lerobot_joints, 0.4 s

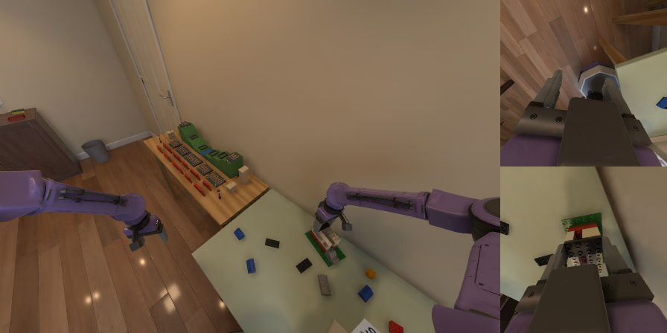R joints 111 59 38 97 -65 -64 31, 484 -369 100, 0 0 -100, 30 -95 0, 63. L joints 134 22 2 106 -25 -36 29, 474 324 142, 0 0 -100, 9 -100 0, 73. Torso joints 825. Base. Camera 133 -9 770, 75 -8 -65, -11 -99 0
{"right_j1.pos": 110.8, "right_j2.pos": 59.0, "right_j3.pos": 37.6, "right_j4.pos": 97.4, "right_j5.pos": -65.1, "right_j6.pos": -64.4, "right_j7.pos": 31.1, "right_grip.pos": 67, "left_j1.pos": 133.8, "left_j2.pos": 22.4, "left_j3.pos": 1.5, "left_j4.pos": 105.6, "left_j5.pos": -24.6, "left_j6.pos": -35.5, "left_j7.pos": 28.9, "left_grip.pos": 78, "t1.pos": 825.3, "forward.pos": 0.0, "left.pos": 0.0, "turn_left.pos": 0.0}

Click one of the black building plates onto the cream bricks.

{"right_j1.pos": 107.7, "right_j2.pos": 57.3, "right_j3.pos": 37.7, "right_j4.pos": 95.0, "right_j5.pos": -65.3, "right_j6.pos": -61.6, "right_j7.pos": 29.6, "right_grip.pos": 56, "left_j1.pos": 133.4, "left_j2.pos": 22.2, "left_j3.pos": 1.9, "left_j4.pos": 104.9, "left_j5.pos": -24.3, "left_j6.pos": -36.0, "left_j7.pos": 29.0, "left_grip.pos": 78, "t1.pos": 824.9, "forward.pos": 0.0, "left.pos": 0.0, "turn_left.pos": 0.0}
